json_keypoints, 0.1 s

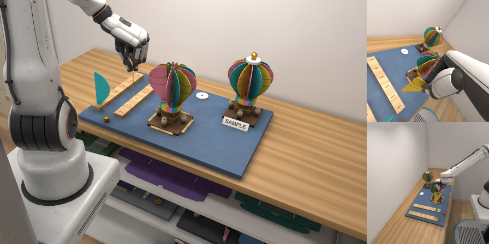R 526 2 1092, 4 -1 -100, 30 -95 2, 0, tips 22 53 177, 24 71 178, 9 64 89, -14 61 80, -31 59 72. Base. Camera -405 -441 1613, 78 21 -59, 30 -95 5
{"arm": {"points": [521.5, 3.5, 1212.2, 523.2, 11.8, 1092.1, 529.3, -7.2, 1092.5], "thumb": [21.7, 53.0, 176.9], "index": [24.4, 70.8, 177.6], "middle": [9.0, 64.1, 88.9], "ring": [-14.2, 61.3, 79.8], "little": [-30.9, 58.9, 72.3]}, "base": [0.0, 0.0, 0.000]}

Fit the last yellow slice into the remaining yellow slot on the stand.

{"arm": {"points": [493.8, -24.1, 1220.8, 494.6, -17.4, 1100.6, 494.8, -37.4, 1101.1], "thumb": [23.3, 66.0, 172.9], "index": [24.9, 66.0, 175.6], "middle": [9.1, 63.3, 89.5], "ring": [-14.4, 61.7, 79.4], "little": [-30.1, 58.5, 72.8]}, "base": [-0.1, -0.2, 0.000]}
